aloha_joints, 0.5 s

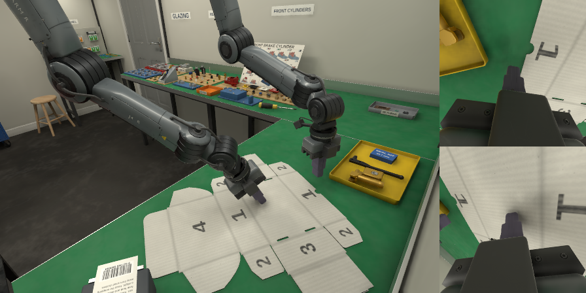R joints -2 -9 -28 59 -11 -37 62, 351 98 16, 23 45 -86, -39 -77 -51, 0. L joints 4 9 -4 70 -20 -71 -4, 432 280 46, 3 4 -100, -45 -89 -5, 0. Torso joints 699. Base. Camera 651 -334 498, -63 59 -50, 71 70 -6
[0.074, 0.157, -0.072, 1.215, -0.357, -1.235, -0.063, 0.00, -0.029, -0.161, -0.485, 1.030, -0.197, -0.640, 1.076, 0.00, 0.699, 0.000, 0.000, 0.000]

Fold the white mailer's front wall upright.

[0.113, 0.169, -0.129, 1.093, -0.318, -1.147, -0.076, 0.00, -0.014, -0.167, -0.485, 0.988, -0.191, -0.618, 1.071, 0.00, 0.698, 0.000, 0.000, 0.000]
